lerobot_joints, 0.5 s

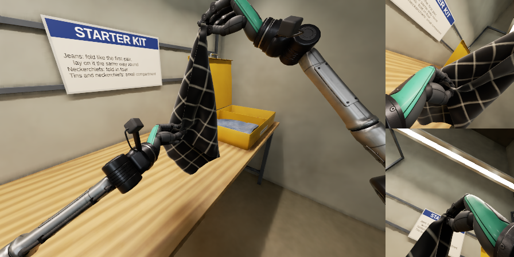R joints 91 31 -38 82 120 -29 -30, 594 -30 1416, 41 88 -23, 16 19 97, 0, tips 14 45 123, 22 54 126, 4 53 124, -13 48 121, -27 50 109. L joints 50 40 -42 122 2 -45 130, 586 31 1126, 53 -84 -11, -85 -50 -18, 0, tips 15 -44 122, 22 -56 125, 4 -53 124, -13 -50 121, -28 -51 109. Torso joints 225. Base. Head 0 14. Camera 162 0 1312, 92 0 -38, 0 -100 0
{"right_j1.pos": 91.1, "right_j2.pos": 31.4, "right_j3.pos": -38.3, "right_j4.pos": 81.8, "right_j5.pos": 119.8, "right_j6.pos": -28.9, "right_j7.pos": -30.4, "right_grip.pos": 0, "right_thumb_x.pos": 13.6, "right_thumb_y.pos": 44.5, "right_thumb_z.pos": 122.6, "right_index_x.pos": 21.7, "right_index_y.pos": 53.6, "right_index_z.pos": 125.9, "right_middle_x.pos": 3.8, "right_middle_y.pos": 52.8, "right_middle_z.pos": 124.3, "right_ring_x.pos": -12.8, "right_ring_y.pos": 48.3, "right_ring_z.pos": 121.5, "right_little_x.pos": -27.2, "right_little_y.pos": 50.0, "right_little_z.pos": 109.5, "left_j1.pos": 49.6, "left_j2.pos": 39.5, "left_j3.pos": -41.8, "left_j4.pos": 122.0, "left_j5.pos": 1.7, "left_j6.pos": -45.0, "left_j7.pos": 129.8, "left_grip.pos": 0, "left_thumb_x.pos": 14.7, "left_thumb_y.pos": -44.3, "left_thumb_z.pos": 121.7, "left_index_x.pos": 21.7, "left_index_y.pos": -55.6, "left_index_z.pos": 125.1, "left_middle_x.pos": 3.6, "left_middle_y.pos": -52.6, "left_middle_z.pos": 124.1, "left_ring_x.pos": -12.7, "left_ring_y.pos": -50.2, "left_ring_z.pos": 121.4, "left_little_x.pos": -27.7, "left_little_y.pos": -51.5, "left_little_z.pos": 109.4, "t1.pos": 225.2, "forward.pos": 0.0, "left.pos": 0.0, "turn_left.pos": 0.0, "pan.pos": 0.0, "tilt.pos": 14.1}

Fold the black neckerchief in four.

{"right_j1.pos": 109.7, "right_j2.pos": 50.0, "right_j3.pos": -65.4, "right_j4.pos": 99.7, "right_j5.pos": 84.8, "right_j6.pos": -12.8, "right_j7.pos": 23.9, "right_grip.pos": 0, "right_thumb_x.pos": 17.5, "right_thumb_y.pos": 60.8, "right_thumb_z.pos": 115.5, "right_index_x.pos": 20.3, "right_index_y.pos": 41.8, "right_index_z.pos": 120.5, "right_middle_x.pos": 3.9, "right_middle_y.pos": 49.5, "right_middle_z.pos": 123.1, "right_ring_x.pos": -12.8, "right_ring_y.pos": 48.3, "right_ring_z.pos": 121.5, "right_little_x.pos": -27.1, "right_little_y.pos": 49.9, "right_little_z.pos": 109.5, "left_j1.pos": 56.3, "left_j2.pos": 50.9, "left_j3.pos": -43.7, "left_j4.pos": 119.0, "left_j5.pos": 10.4, "left_j6.pos": -35.1, "left_j7.pos": 119.1, "left_grip.pos": 0, "left_thumb_x.pos": 17.7, "left_thumb_y.pos": -58.0, "left_thumb_z.pos": 115.8, "left_index_x.pos": 20.4, "left_index_y.pos": -44.6, "left_index_z.pos": 120.9, "left_middle_x.pos": 4.3, "left_middle_y.pos": -50.2, "left_middle_z.pos": 122.7, "left_ring_x.pos": -12.7, "left_ring_y.pos": -50.2, "left_ring_z.pos": 121.4, "left_little_x.pos": -27.7, "left_little_y.pos": -51.9, "left_little_z.pos": 109.4, "t1.pos": 224.7, "forward.pos": 0.0, "left.pos": 0.0, "turn_left.pos": 0.0, "pan.pos": 0.0, "tilt.pos": 14.2}
